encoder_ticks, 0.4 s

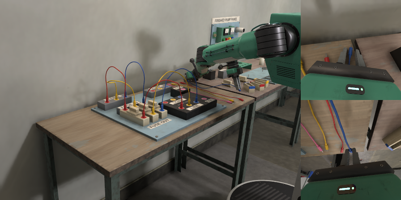R joints 84 28 -106 104 -80 83 -121, 449 -101 50, -36 -9 -93, 26 -96 -1, 11. L joints 72 -5 -107 40 26 -33 -98, 863 -73 3, 82 -17 -56, -20 -98 0, 27. Torso joints 610. Base. Camera -567 1284 558, 76 -55 -34, -58 -81 2
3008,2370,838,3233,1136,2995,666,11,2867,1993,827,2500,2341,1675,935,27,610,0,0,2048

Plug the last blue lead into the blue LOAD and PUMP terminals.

3008,2370,838,3232,1137,2996,665,0,2865,1993,828,2496,2344,1681,934,0,610,0,0,2048
